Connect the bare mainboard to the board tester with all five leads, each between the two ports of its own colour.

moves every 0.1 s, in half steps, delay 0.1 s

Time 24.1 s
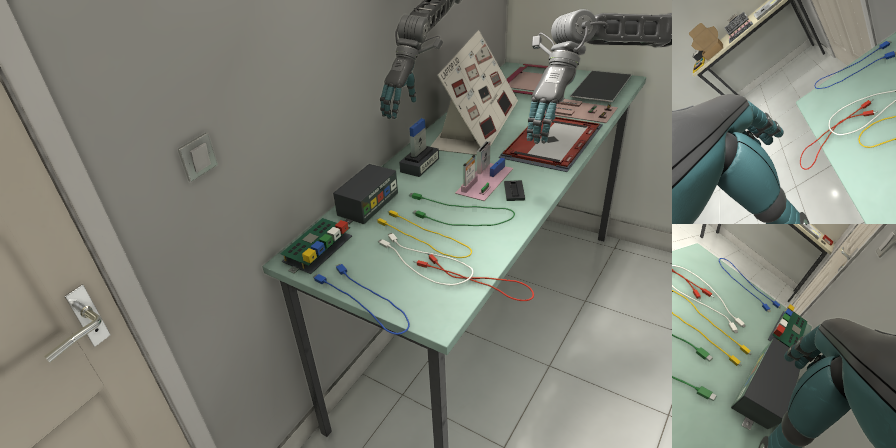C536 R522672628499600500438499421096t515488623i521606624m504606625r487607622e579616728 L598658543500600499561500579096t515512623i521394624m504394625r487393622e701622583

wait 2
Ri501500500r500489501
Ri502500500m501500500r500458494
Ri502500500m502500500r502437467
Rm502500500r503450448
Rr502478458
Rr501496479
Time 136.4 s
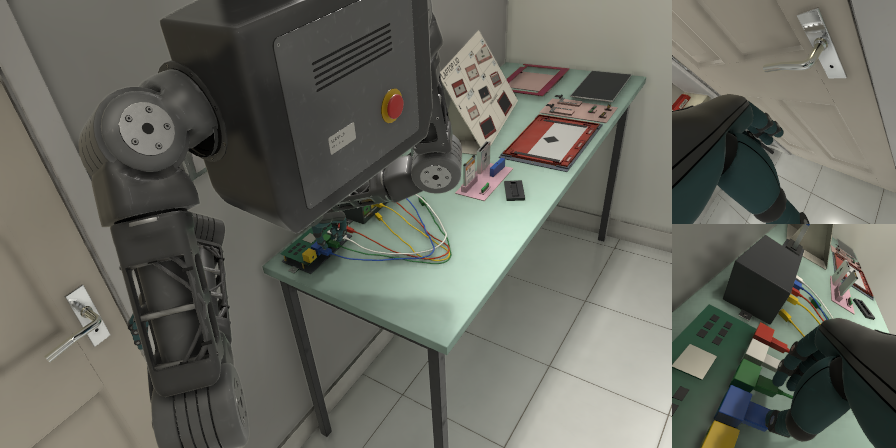C536 R462719540496600506571498570027t515526624i524566625m506571626r490540566e528643492 L392679431500600500597500523096t515512623i521394624m504394625r487393622e436635348

R571500567498530500500e519492521
R571500567498532500500e513494518
R573500565498532500500e510494518
R573500565498532500500e507494521
R571500567498532500500e502494525
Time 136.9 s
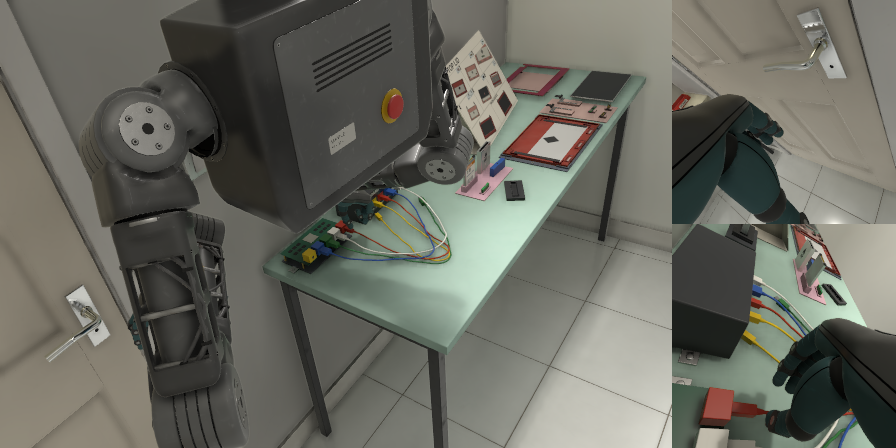C536 R481719557498600505588500547025t515526624i524566625m506567625r490540566e533642497 L392679431500600500597500523096t515512623i521394624m504394625r487393622e436635348

R566502562498528500500e500494524
R557506551498522500500e497494522
R541514536500514498500e495496518
R525518522500506498500
R512514512500502500500
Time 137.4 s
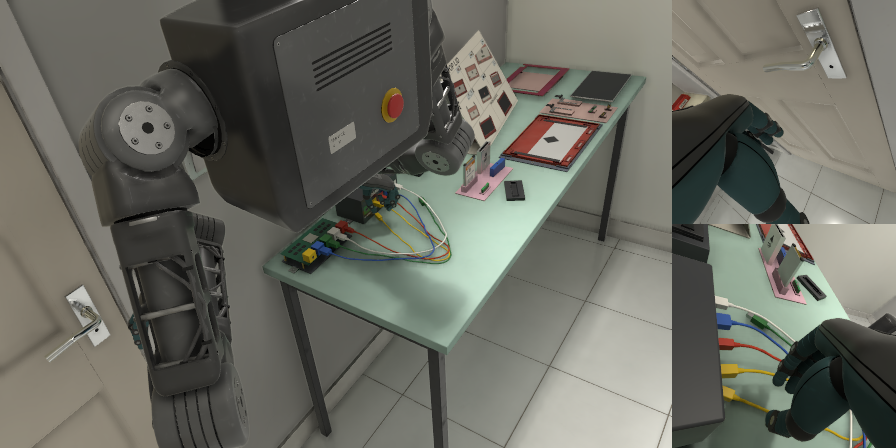C536 R497720572499600503597500526025t515526624i524566625m506567625r490540566e533640502 L392679431500600500597500523096t515512623i521394624m504394625r487393622e436634348

hold
R502502500
hold
hold
R498510500t500504500i500497500m500495500
R498522500
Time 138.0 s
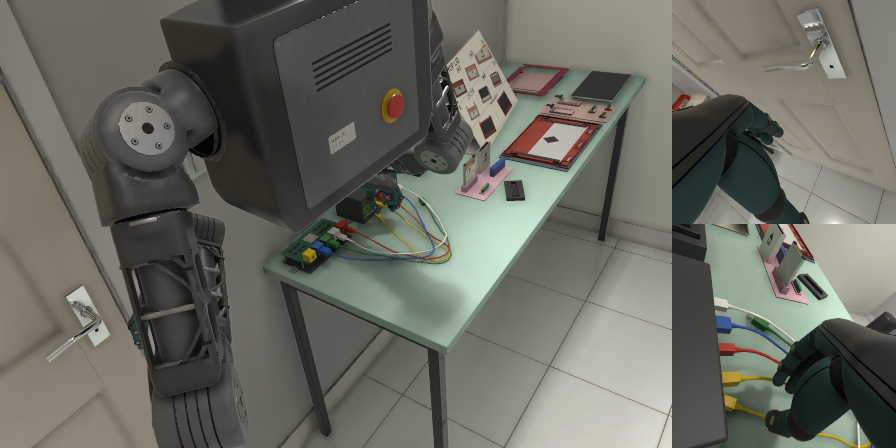C536 R499722574499600503597500525025t515526624i524566625m506567625r490540566e533640503 L392679431500600500597500523096t515512623i521394624m504394625r487393622e436634348

R498530500t500504500i500497500m500495500
R500532500i500500501m500499500
R500534500t501511497i499495499m500495498r500500499
R500534498t500505499i500498499m500497499r500499500
R498528498t501515495i499492497m499492497r500500498
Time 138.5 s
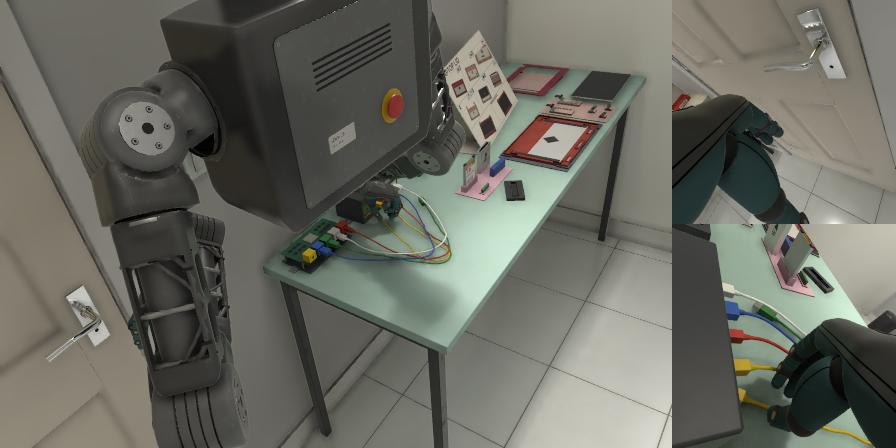C536 R499730574499600503597500525014t515533624i523563625m506561625r490540566e529641504 L392679431500600500597500523096t515512623i521394624m504394625r487393622e436634348

R500522500t500500501i500499500m500500501r500500501
R500512500t501509497i499495499m500496499r500501498
R500504500t499490503i501504502m501505502r500500502
Ri501505502r500500501
Ri502506502m500505502
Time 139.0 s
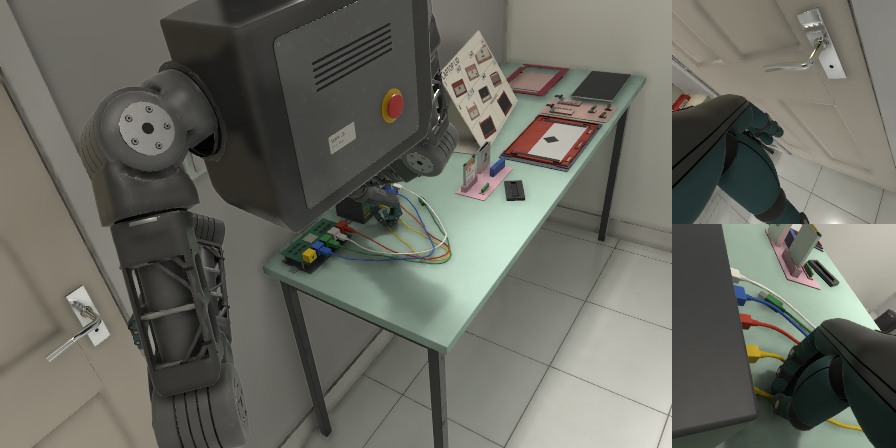C536 R499735574499600503597500525000t516542621i523557624m506556624r490541564e526641505 L392679431500600500597500523096t515512623i521394624m504394625r487393622e436634348

Ri501504501
Rt500504500i500497500m500496500
Rt500505500i500495500
Ri500494500m500495500
Rt500504500i500494500m500495500
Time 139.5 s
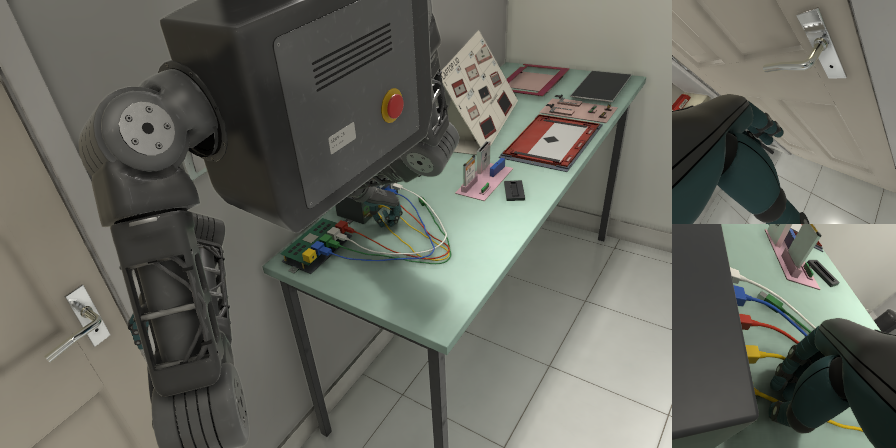C536 R499734574499600504597500525008t515536624i524560626m507558625r490540566e526641505 L392679431500600500597500523096t515512623i521394624m504394625r487393622e436634348

Rt500503500i500494499m500495500
Rt500503500i500493499m500495500
Rt500504500i500494500m500495500
Rt500505500m500494500
Rt500507500i499495499
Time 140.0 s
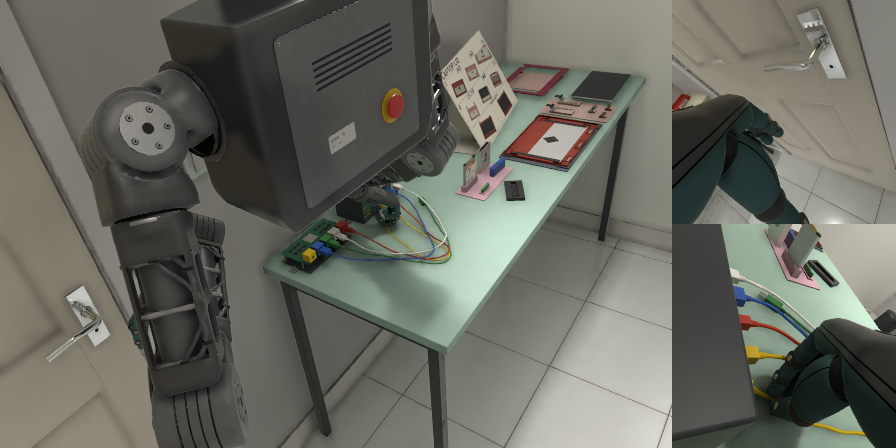C536 R499734574499600503597500525000t515538625i525552626m507552626r490540566e526641505 L392679431500600500597500523096t515512623i521394624m504394625r487393622e436634348

Rt500506498i498497499m499497499
Rt500512496i498494498m499495497r500500499
Rt501518494i497492497m499492496r500500497
Rt502519494i498492497
Rm499492496r500500497
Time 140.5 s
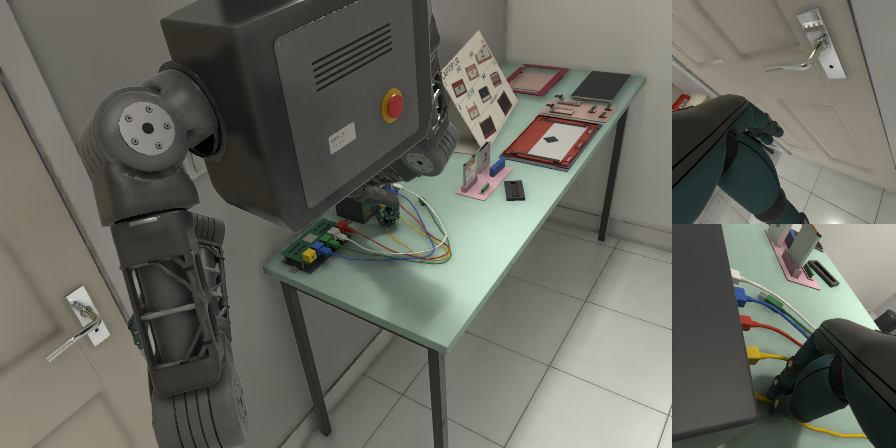C536 R499734574499600503597500525000t515539626i524549625m507549626r490540565e526641505 L392679431500600500597500523096t515512623i521394624m504394625r487393622e436634348

R498502498r500500497
R498502488
R493502477r500500497
R491502466
R489502462r500501497
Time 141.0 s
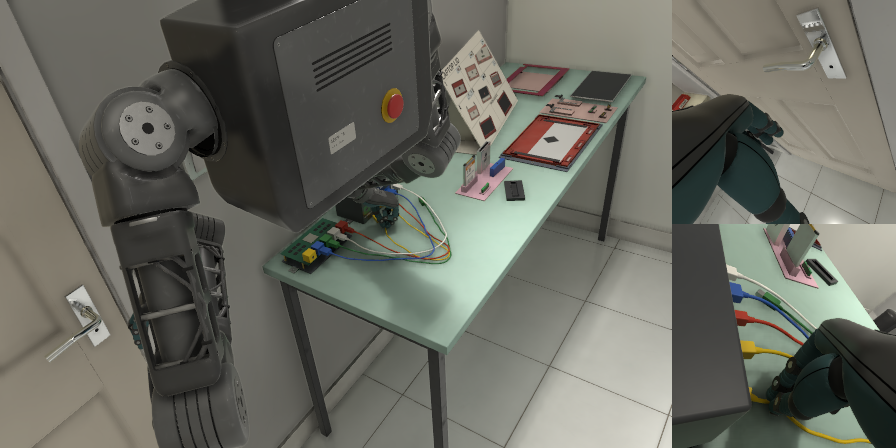C536 R498734572499600504597500525000t515540626i524547625m507549626r490540560e527641503 L392679431500600500597500523096t515512623i521394624m504394625r487393622e436634348

R490502460
R492502460r500501498
R491502466r500501499
R494502475r500501499
R496502485r500501499
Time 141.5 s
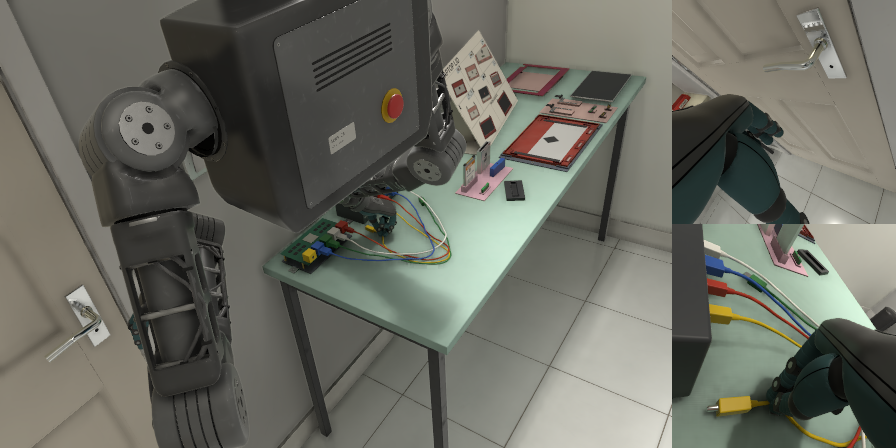C536 R496734562499600504597500525000t515540626i524546624m507549626r490542557e528643497 L392679431500600500597500523096t515512623i521394624m504394625r487393622e436634348

Re503500505
hold
hold
R500502502500494500500i498496498
R498500502500486500500t501510496i500501500m499498498r500500502
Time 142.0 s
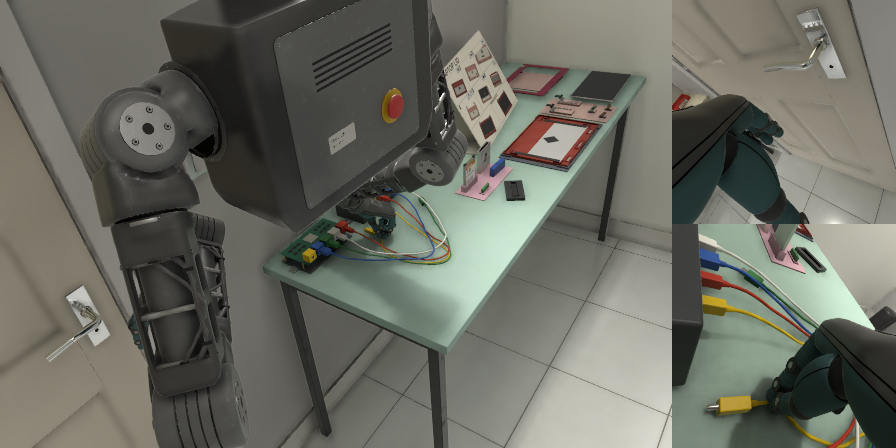C536 R495734560499600503597500525000t515540626i524546624m507549626r490543556e529643497 L392679431500600500597500523096t515512623i521394624m504394625r487393622e436635348

R495500503502478500500t500497498i501512502m500509499r500498506
R495498505502472500500t500489499i501519502m499517500r500498508
R495494505502468502500t500486500i501519502
R493494507502464502500t500490500i500517499r500499505
R493496507502464502500i500507499m500503500
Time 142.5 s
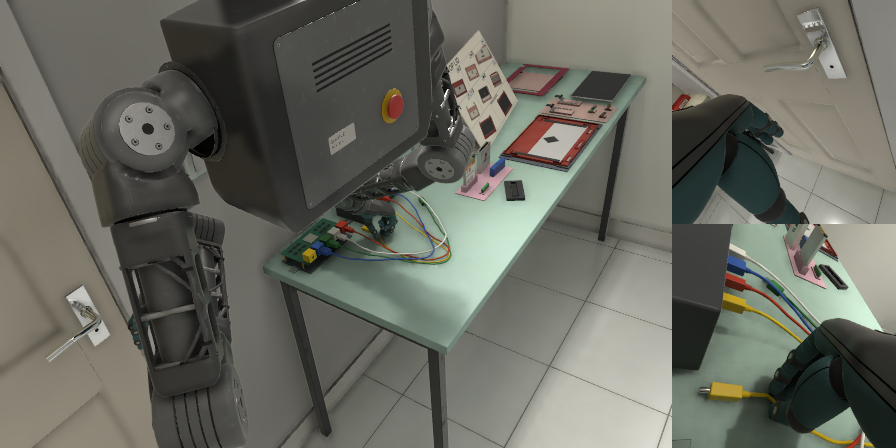C536 R494734561498600504589500545015t515531624i524560626m506563626r490541563e534641497 L392679431500600500597500523096t515512623i521394624m504394625r487393622e436635348

R493494507502464502500i499502499
R495494505502466500500
R495496505502470500500i500499500
R495498503502480502500e521488511
R495498503502488502500
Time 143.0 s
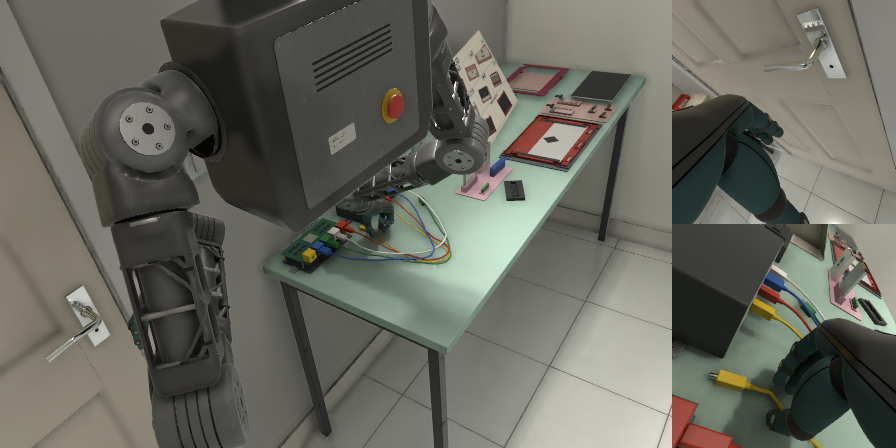C536 R492732562496600505570500571024t515527624i523567625m506566626r490540566e542638498 L392679431500600500597500523096t515512623i521394624m504394625r487393622e436635348

R493502507500494500500
R488506510500498500500
R484506514
R484506514
R484506512
